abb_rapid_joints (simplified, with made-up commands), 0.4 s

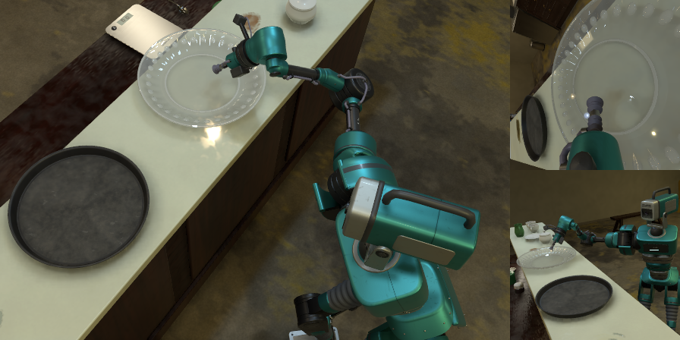R joints 140 112 -79 123 77 -84 -106, 325 -557 1123, 66 -26 -70, -72 -47 -51, 40. Torso joints 403. Camera 476 411 2251, -15 -50 -85, -98 18 6
MoveAbsJ [140.1,112.3,-79.2,123.4,77.5,-84.1,-105.9], v10, fine, tool0;
g_MoveTo 40.0;
Set_torso [403.0];

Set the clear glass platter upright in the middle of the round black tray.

MoveAbsJ [135.4,104.5,-78.4,114.3,82.7,-93.6,-106.6], v100, fine, tool0;
